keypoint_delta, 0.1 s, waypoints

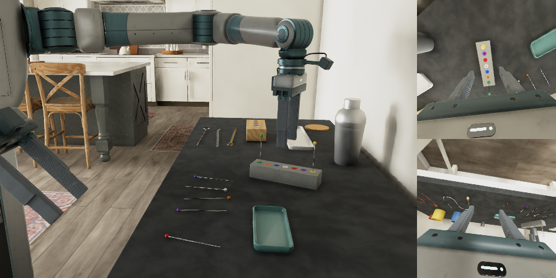R -220 243 511, 70 71 -7, 10 0 99, 74. L 202 254 899, 0 100 0, -48 0 -87, 74. Camera 369, 0 27 96, 100 0 0

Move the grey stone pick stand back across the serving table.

R500500499501500500500499500 L500440500499499500499499500
